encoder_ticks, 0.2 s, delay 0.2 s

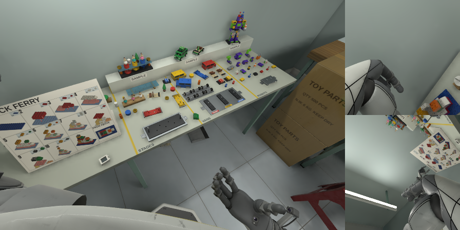R joints -43 20 -23 127 -39 63 -129, 227 -129 334, 12 29 95, 44 84 -31, 104, tips 9 -10 133, 25 112 135, 7 113 135, -11 113 131. L joints 15 119 -54 108 52 -37 67, 435 780 301, -18 30 -94, -86 -51 0, 36, tips 13 -14 134, 16 -87 135, 7 -47 80, -11 -44 71. Torso joints 808. Base. Camera 123 25 699, 60 11 -80, 19 -98 1
1555,2276,1783,3493,1609,2759,584,104,9,-10,133,25,112,135,7,113,135,-11,113,131,2220,3404,1438,3276,2637,1624,2805,36,13,-14,134,16,-87,135,7,-47,80,-11,-44,71,808,0,0,2048

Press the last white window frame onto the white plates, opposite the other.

1556,2277,1784,3493,1610,2759,585,104,9,-10,133,25,112,135,7,113,135,-11,113,131,2220,3403,1439,3276,2636,1622,2805,37,13,-15,134,16,-87,135,7,-47,80,-11,-44,71,808,11,-87,2104
